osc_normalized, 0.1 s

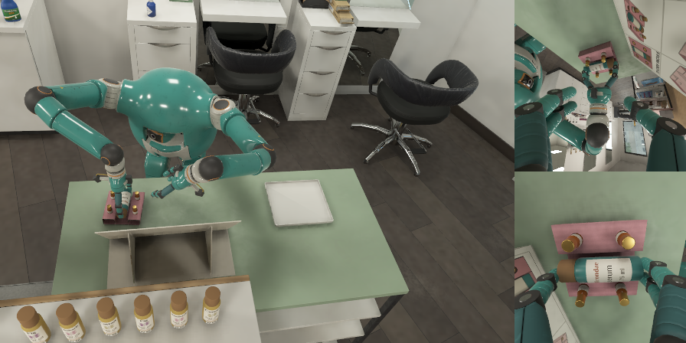R 481 -67 58, 1 6 -100, -99 -15 -2, 110, tips 0 -65 146, 12 63 147, -12 63 147. L 530 94 243, -20 -68 -70, 96 -28 0, 68, tips 0 43 146, 12 -42 147, -12 -42 146. Base. Camera 1370 344 1265, -69 4 -73, -9 99 13

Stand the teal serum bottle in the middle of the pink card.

[-0.001, 0.004, -0.021, 0.000, 0.000, 0.000, -0.51, 0.000, 0.000, 0.000, 0.000, 0.000, 0.000, 0.000, 0.000, 0.000, 0.000, 0.000, 0.000, 0.000, 0.000, 0.000, -0.08, 0.000, 0.000, 0.000, 0.000, 0.000, 0.000, 0.000, 0.000, 0.000, 0.000, 0.000, 0.000]
